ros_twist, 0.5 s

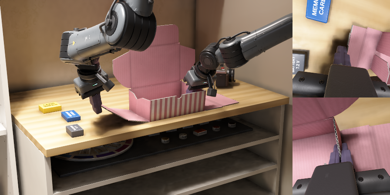R 415 -95 29, 60 -1 -80, -2 -100 0, 7. L 406 262 52, 27 -25 -93, -2 -97 26, 0. Base. Camera -919 840 527, 83 -47 -29, -50 -87 -1

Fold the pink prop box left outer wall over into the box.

right_twist: {linear: {x: 0.000, y: 0.000, z: 0.000}, angular: {x: 0.00, y: 0.00, z: 0.00}}
right_gripper: {position: 0.000}
left_twist: {linear: {x: 0.016, y: -0.118, z: 0.124}, angular: {x: 0.01, y: -0.25, z: 0.07}}
left_gripper: {position: 0.000}
cmd_vel: {linear: {x: 0.000, y: 0.000}, angular: {z: 0.000}}
